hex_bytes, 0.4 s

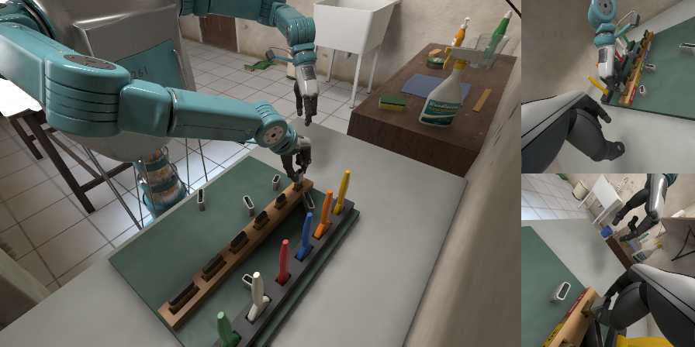R 86 465 517, 15 98 -9, 64 -3 77, 11, tips 15 29 123, 15 65 124, 7 45 62. L 113 404 691, 0 100 0, -26 0 97, 26, tips 15 -18 124, 15 -75 125, 6 -44 74. Base. Camera 562, -2 67 75, 100 3 0

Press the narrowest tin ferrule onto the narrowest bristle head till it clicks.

80B7FA83E800800800DF97F27468317EB8AE830800800800800800800800800800BAB800800800800800800800800800800800800
